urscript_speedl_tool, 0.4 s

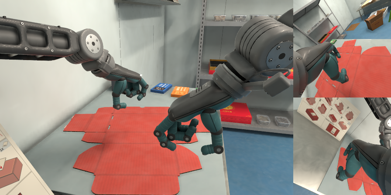R 76 244 355, 1 100 0, -98 1 22, 27, tips 16 18 107, 16 76 108, 6 44 75, -10 40 67. L -44 255 615, 10 99 10, -73 14 -67, 27, tips 17 -18 107, 16 -76 107, 6 -44 75, -10 -40 66. Base. Camera 1254, 0 35 94, 100 0 0

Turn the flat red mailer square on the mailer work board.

speedl(in_tool([0.000, 0.000, 0.000, 0.00, 0.00, 0.00]), a=5) # right
rq_move(183) # right
set_thumb([0.000, 0.000, 0.000]) # right
set_index([0.000, 0.000, 0.000]) # right
set_middle([0.000, 0.000, 0.000]) # right
set_ring([0.000, 0.000, 0.000]) # right
speedl(in_tool([0.000, 0.000, 0.000, 0.00, 0.00, 0.00]), a=5) # left
rq_move(183) # left
set_thumb([0.000, 0.000, 0.000]) # left
set_index([0.000, 0.000, 0.000]) # left
set_middle([0.000, 0.000, 0.000]) # left
set_ring([0.000, 0.000, 0.000]) # left
set_base([0.178, -0.049, 0.556])
